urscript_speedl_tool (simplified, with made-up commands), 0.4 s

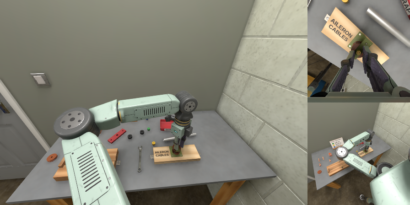R 120 460 364, 0 100 0, 70 0 72, 20. Base. Camera 547, 0 51 86, 100 0 0

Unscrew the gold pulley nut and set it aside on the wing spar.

speedl(in_tool([0.004, -0.012, -0.001, 0.00, 0.00, 1.97]), a=5)
rq_move(212)
set_base([0.000, 0.000, 0.000])
